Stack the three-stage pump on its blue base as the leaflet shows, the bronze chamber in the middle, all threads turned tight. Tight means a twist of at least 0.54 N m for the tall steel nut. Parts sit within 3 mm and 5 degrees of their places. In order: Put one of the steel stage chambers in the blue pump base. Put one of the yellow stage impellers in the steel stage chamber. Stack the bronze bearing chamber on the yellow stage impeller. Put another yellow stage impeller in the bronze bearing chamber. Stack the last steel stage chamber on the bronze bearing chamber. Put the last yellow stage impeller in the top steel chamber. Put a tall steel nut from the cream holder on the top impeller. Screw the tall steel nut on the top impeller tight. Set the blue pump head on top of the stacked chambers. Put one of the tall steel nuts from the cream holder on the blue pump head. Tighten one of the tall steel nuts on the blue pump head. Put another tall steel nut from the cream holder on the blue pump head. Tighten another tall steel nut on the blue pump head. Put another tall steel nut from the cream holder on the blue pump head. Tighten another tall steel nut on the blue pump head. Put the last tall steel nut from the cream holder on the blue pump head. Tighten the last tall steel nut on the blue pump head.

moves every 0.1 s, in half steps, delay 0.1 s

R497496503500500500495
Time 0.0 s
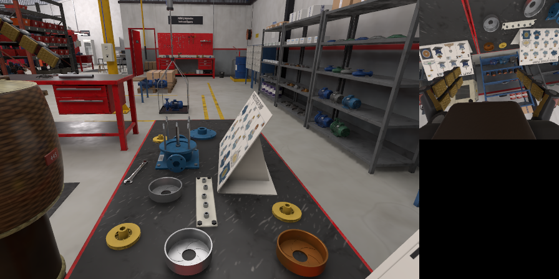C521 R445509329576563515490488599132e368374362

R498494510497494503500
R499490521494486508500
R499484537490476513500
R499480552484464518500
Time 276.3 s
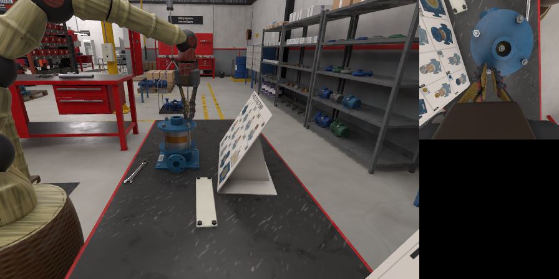C521 R479565484499600500404500527012e399471421

R503496497502542499500
R503496497502508499500
R502496499502480499500
R497496497500438497500
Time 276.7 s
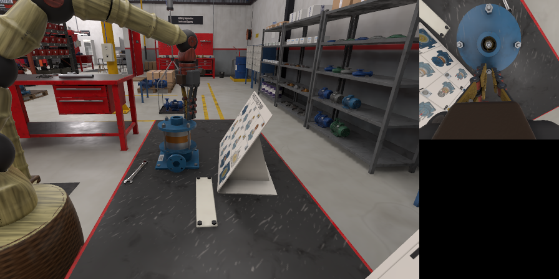C521 R480565484500600500419500559018e399472421

R495494497499404498500
R495494497499386498500
R497496500500382500500
R499498498500382500500
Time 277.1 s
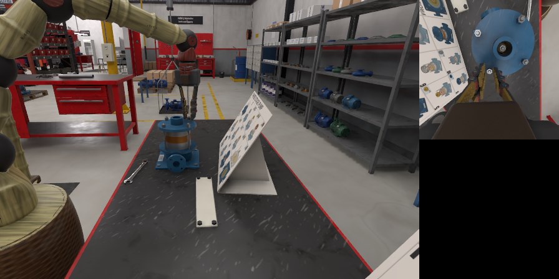C521 R480564484500600500400500505020e398471421

R497496497499384498500
R496496495499384498500
R497496497499384498500
R497498497500384500500
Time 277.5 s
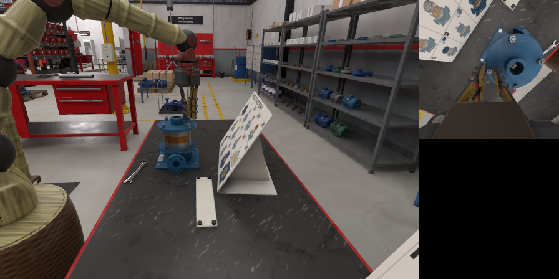C521 R480564484500600500431500428020e398471421

R497498497500382500500
R499496496499382498500
R499496496499384498500
R497496497499384498500
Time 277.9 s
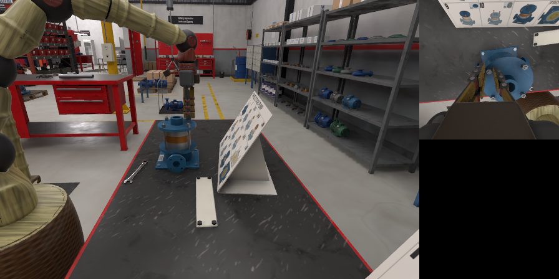C521 R480565483500600501509501400020e398471420

R499496498499384498500
R499496498499382498500
R500496497499382498500
R500496497499384498500
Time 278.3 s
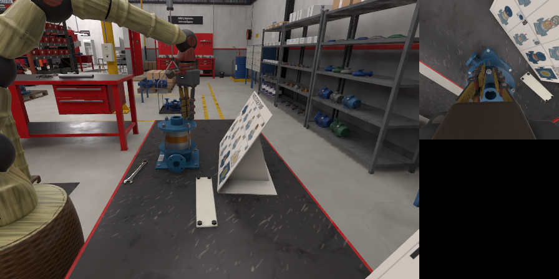C521 R480565483500600500581500441020e398471420

R499496498499384498500
R499496498499384498500
R499496498499382498500
R499496498499382498500
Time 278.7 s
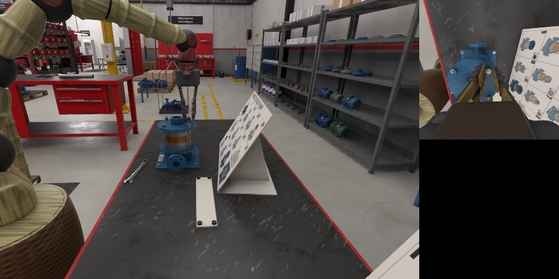C521 R480564483500600500597500522020e398471420

R499496498499384498500
R499496498499384498500
R497496497499384498500
R497498497500382500500
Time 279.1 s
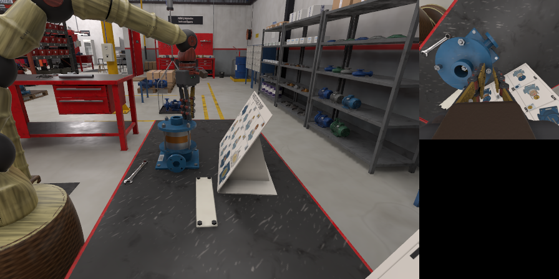C521 R480564484500600500537500593020e398471420

R497496500500388500489
R499496498499422498500
R499496498499458498500
R497496497500482500500
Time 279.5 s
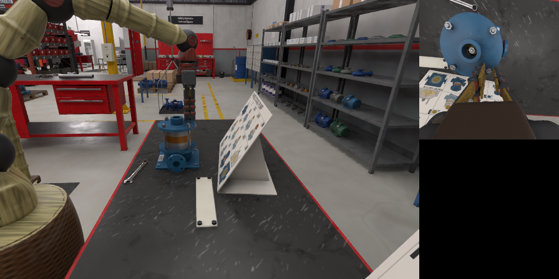C521 R480564484500600500475500597020e398471421

hold
hold
R497496497
hold
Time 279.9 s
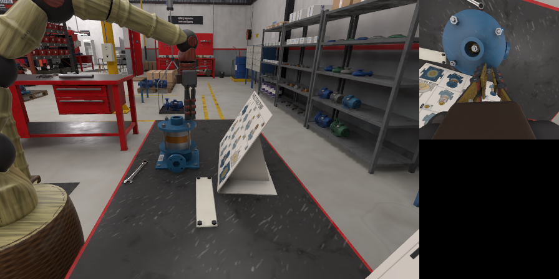C521 R480565484500600500467500594012e398471421

R497496497500500500496
hold
hold
R497496497500548500500
R497496497500596500500
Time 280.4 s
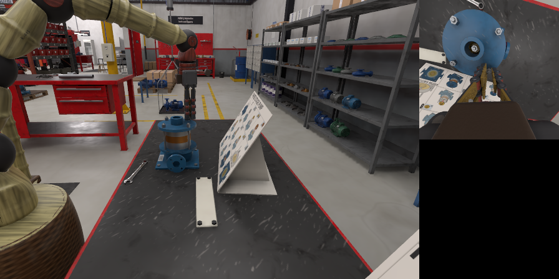C521 R480565484500600500479500598012e398471421

R497496497501618502500
R497496497501618502500
R497496497501618502500
R499496498501618502500
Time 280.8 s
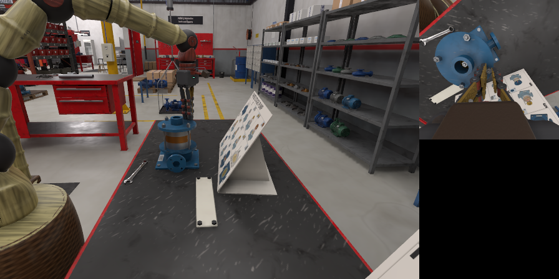C521 R480565483500600500551500586012e398471421

R499496498503620500500
R499496498503620500500
R499496498503618500500
R500496500501618502500
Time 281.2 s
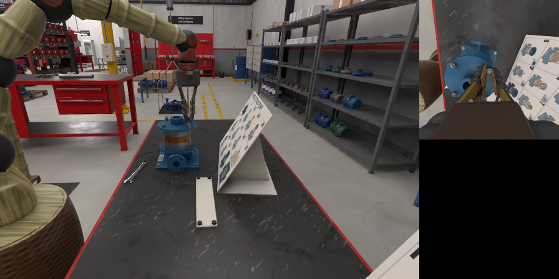C521 R480565483500600500599500516012e398471420

R500496500501620502500
R500496500502620499500
R500496500502618499500
R500496500502618499500
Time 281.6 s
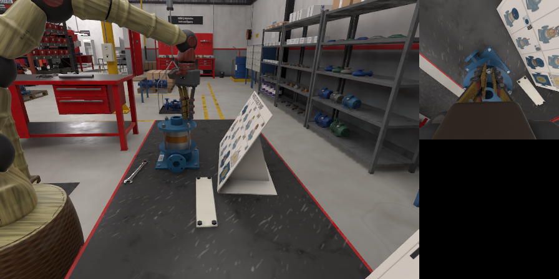C521 R479565483500600500576500435012e398471421

R502496499503618500500
R502496499503620500500
R502496499502620499500
R502496499502618499500
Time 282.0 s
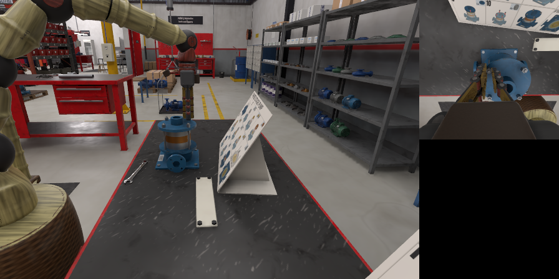C521 R479565483499600500500500400012e398471421

R502496499502618499500
R503496497502620499500
R503496497502620499500
R502496496502618499500
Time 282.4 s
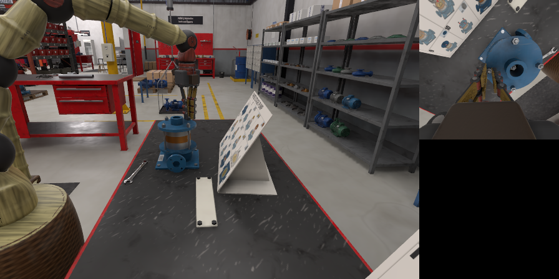C521 R479565484499600500423500436012e398471421

R502496496502618499500
R502496496500618500500
R502496496500618500500
R502496496500612500510
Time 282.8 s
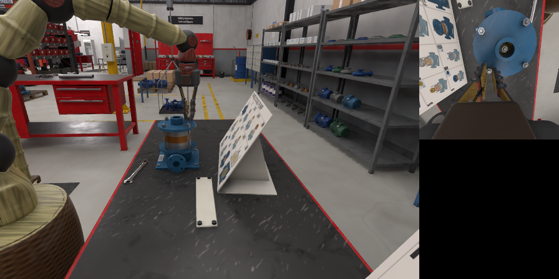C521 R480565484499600500401499516012e399471421

R499496496502582499508
R499496496502544499500
R499496496500508500500
R499496496499480498500
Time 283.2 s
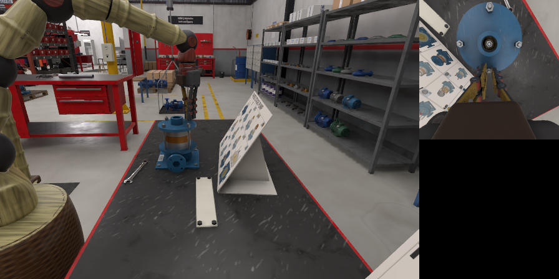C521 R480565484500600501421499562012e398471421

R499496496499440498500
R497496497499408498500
R496496498499392498500
R496496498499388498500
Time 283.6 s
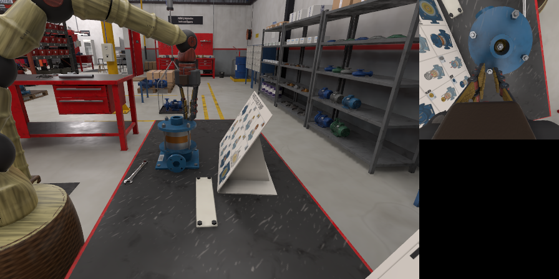C521 R480565484501600500400500508020e398471421

R497496497498388501500
R497498497498388501500
R499498498499390498500
R497496497499390498500
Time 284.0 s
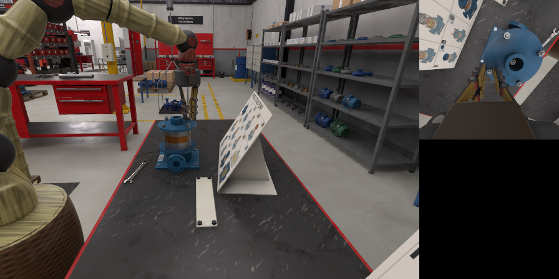C521 R480565484500600500426500433020e398471421

R497494497500388500500
R497496497500388500500
R499498496499390498500
R497496497499390498500
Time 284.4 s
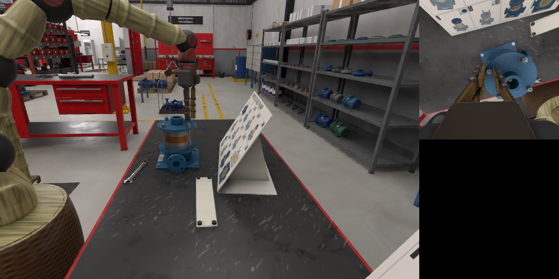C521 R480565483500600500498500400020e398471420

R497496497499388498500
R499496498500388500500
R500498497500390500500
R500496497499390498500
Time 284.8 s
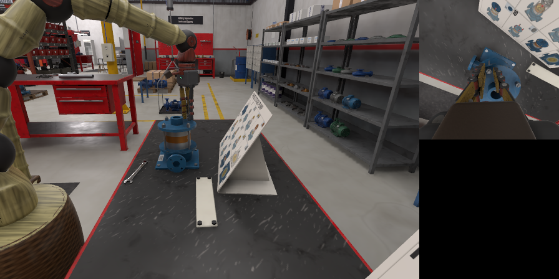C521 R480565483500600501571501430020e398471420

R499496496499390498500
R497496497499388498500
R499496498499388498500
R499496498499396498500
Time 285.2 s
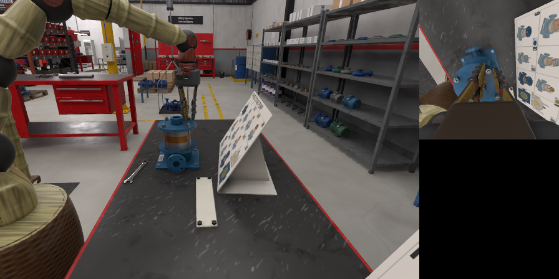C521 R480565483500600500600500493020e398471420

R499496498500426500500
R499496498500458500500
R499496498500482500500
hold
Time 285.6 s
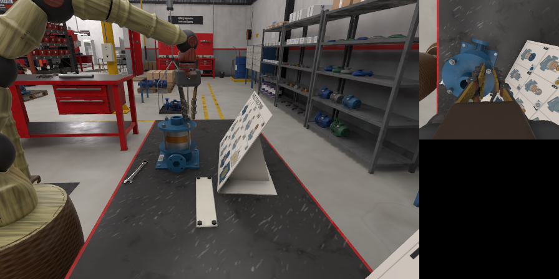C521 R480565483500600500592500540020e398471421

R497496497
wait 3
R497498497500504500500
R496498495500506500480
hold
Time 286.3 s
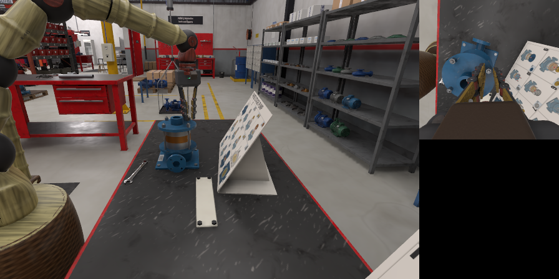C521 R480565483500600500592500539020e398471421

hold
hold
hold
hold
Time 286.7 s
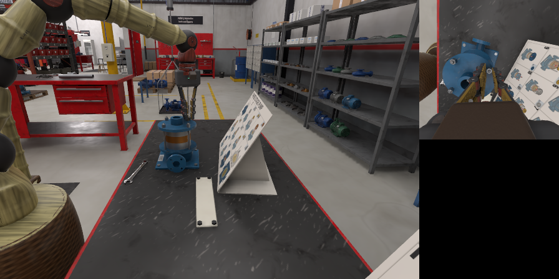C521 R480565483500600500593500538013e398471420

hold
hold
hold
hold
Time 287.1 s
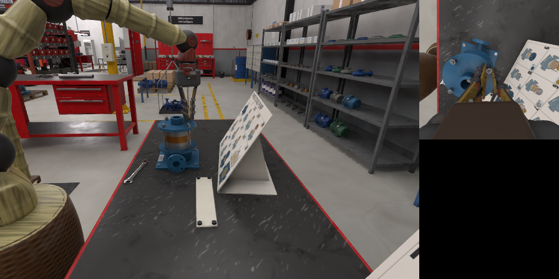C521 R480565483500600500593500538012e398471420

R499496498500508500500
R499496498500544500500
R497496497502582499500
R499496498502602499500
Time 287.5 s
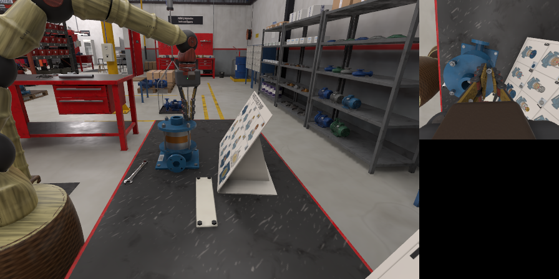C521 R480565483500600500598500517012e398471420

R499496498503606500500
R499496498503606500500
R499496498503608500500
R499496498501608502500
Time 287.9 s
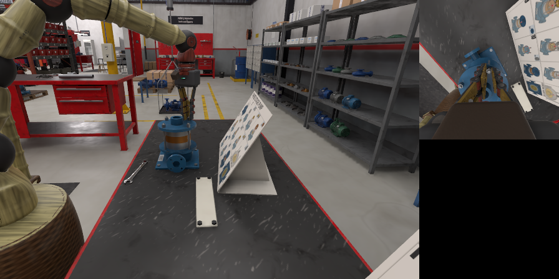C521 R479565483500600500588500452012e398471420

R499496498503606500500
R500496497503606500500
R500496497502606499500
R500496497502608499500
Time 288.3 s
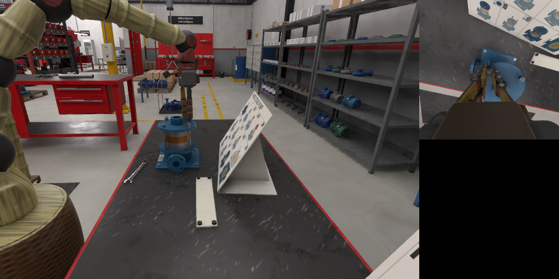C521 R479565483500600500529500404012e398471420

R500496497503608500500
R502496496503606500500
R503496495502602499500
R507496486500580500500
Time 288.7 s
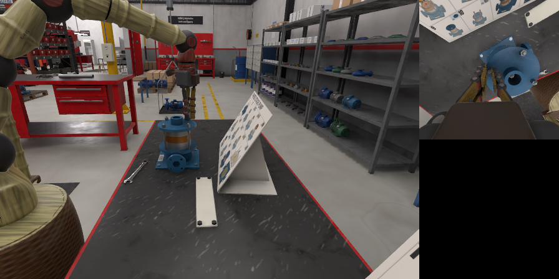C521 R479565484500600500453500412012e398471421

R512496477500558500500
R514496470499546498500
R515496465497542497500
R512496464495542497500
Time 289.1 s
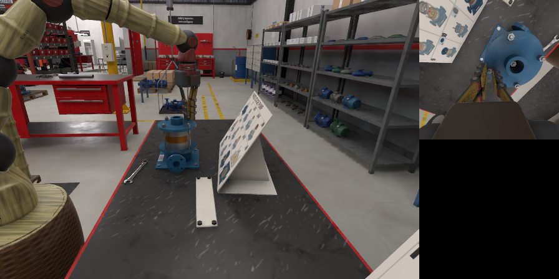C521 R479565484499600502418500443012e399471420

R509496467495540497500
R507496468495532497500
R506496466493524498500
R508496465493518498500
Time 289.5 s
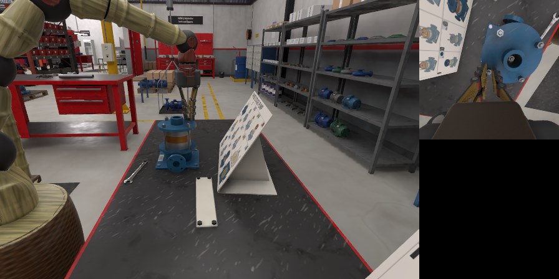C521 R479565483499600504406500465011e398470418

R508496465490516498500
R506496464490516498500
R506496464490516498500
R506496464490512498500
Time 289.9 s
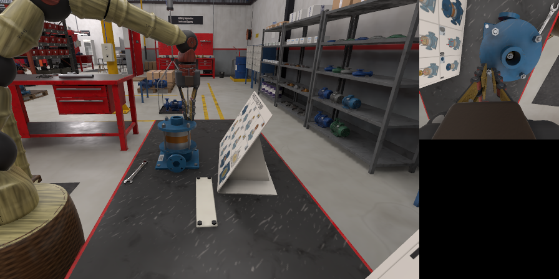C521 R479565483499600504403500475011e397470418

hold
hold
R505496465490514498500
R503496466492522499500
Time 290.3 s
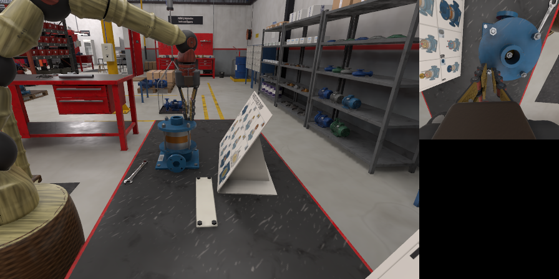C521 R479565483499600504402500479011e397470418

R503496466492518499500
hold
hold
R500496482
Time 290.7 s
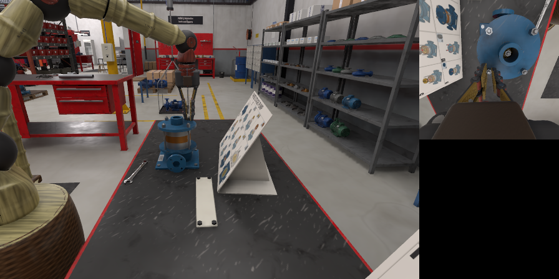C521 R479565483499600505401500487011e397470418

R501496494490504498511
R500496497
hold
R501496494494502499500
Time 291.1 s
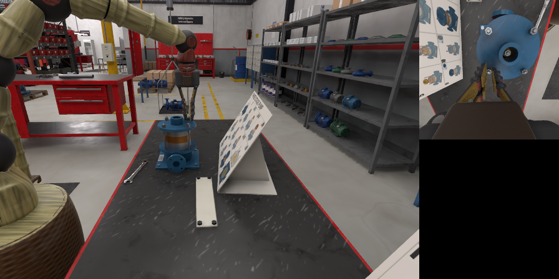C521 R479565483500600503401500488011e398471419

hold
R501496494
hold
hold
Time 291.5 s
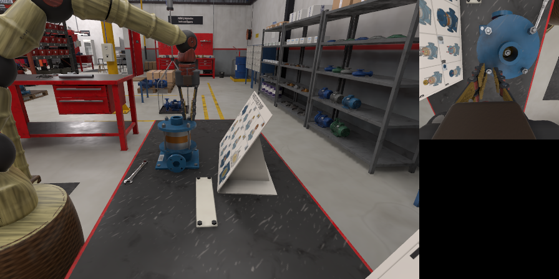C521 R479565484500600501401500489021e398471420

hold
hold
R499478496
R496460495500496500500
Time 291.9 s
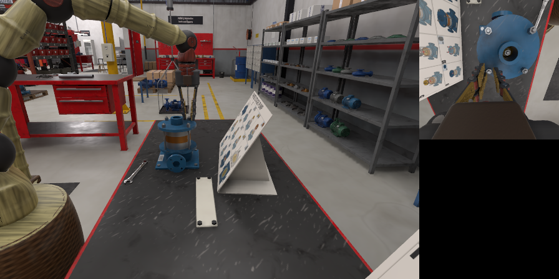C521 R479565484500600500401500489021e398471420

R485450494500478500500
R471458496499456498500
R456472497499432498500
R448486496500416500500
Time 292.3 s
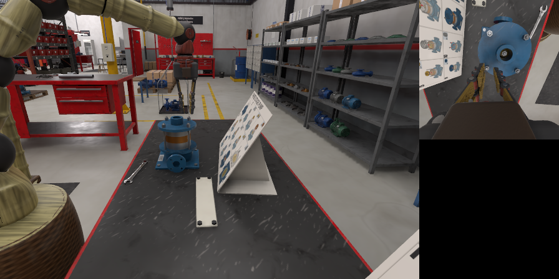C521 R477557483500600500403500474022e395469419

R445498493500408500500
R445498493500406500500
R444498494497406500500
R447498495497410500500
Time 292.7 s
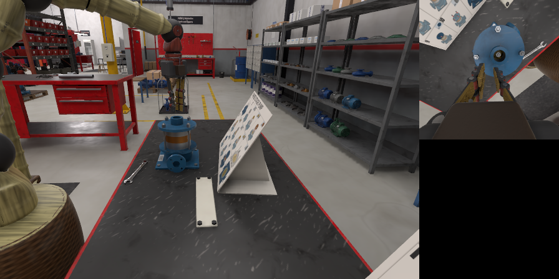C521 R464556482500600501446501416022e385464414

R458510496500430500500
R471522496501452502500
R485528497498476501500
R494528499
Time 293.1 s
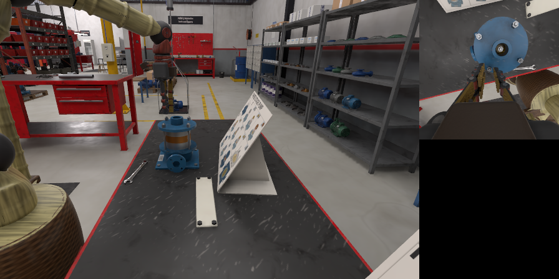C521 R457559482500600501486501401022e382463412

R499524498500500500500
R497518497
R497508497
hold
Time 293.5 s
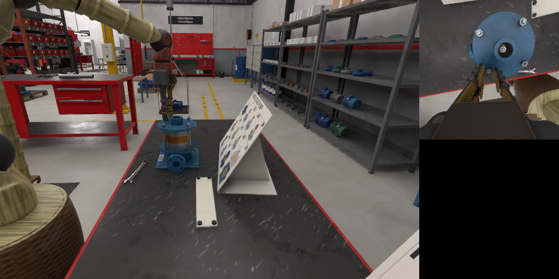C521 R457565482500600500490500401022e383464413

hold
hold
R497496497500500500497
R496498498500500500478
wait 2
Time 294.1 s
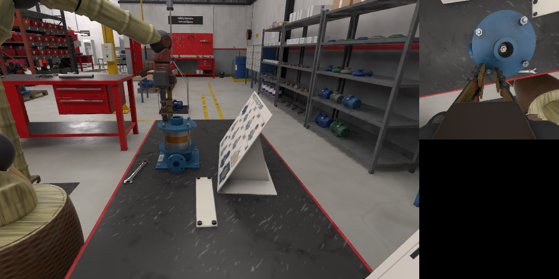C521 R456565482500600500490500401022e383464413

hold
hold
hold
hold
